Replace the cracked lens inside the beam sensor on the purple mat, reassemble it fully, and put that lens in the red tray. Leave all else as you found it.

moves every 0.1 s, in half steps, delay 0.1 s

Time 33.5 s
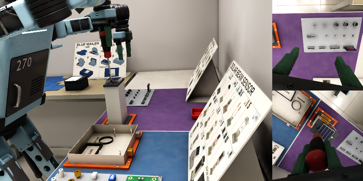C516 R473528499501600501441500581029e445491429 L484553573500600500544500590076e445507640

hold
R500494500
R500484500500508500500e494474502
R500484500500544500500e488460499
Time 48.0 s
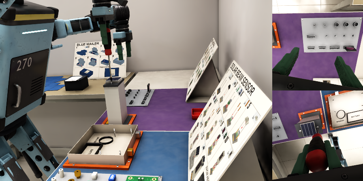C516 R473525499500600501471501404029e433461434 L484553573500600500544500590076e445507639

R500502502500606502500e479468523
R500502500500598502500
R500502500500560500500
R500506498500520500500
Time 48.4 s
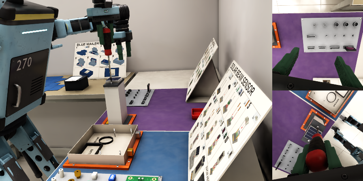C516 R473525499500600501414500449029e428454438 L484553573500600500544500590076e445507640

R500510500
R500512500500492500500
R500510500500456500500
R500506500500416500500
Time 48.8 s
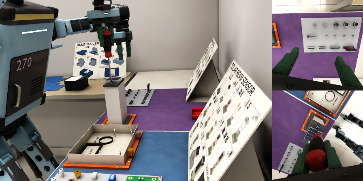C516 R473527499500600501416500446029e428454439 L484553573500600500544500590076e445507640

R500506500500396500500
R500506498500392500500e519530481
R500506498502392500500
R500506498502392500500
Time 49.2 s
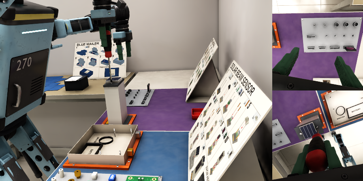C516 R473527499499600500477500403029e432460435 L484553573500600500544500590076e445507640

R502506500500392500500
R502506500500392500500e516528491
R500506500500392500500
R500506498502394500500
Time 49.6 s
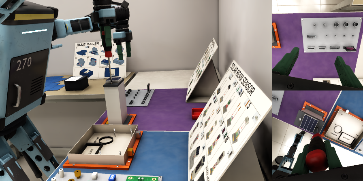C516 R473527499499600499546500411029e436467433 L484553573500600500544500590076e445507639

R502506498502394500500
R502506500500392500500
R502506500500392500500e512524497
R500506500500392500500
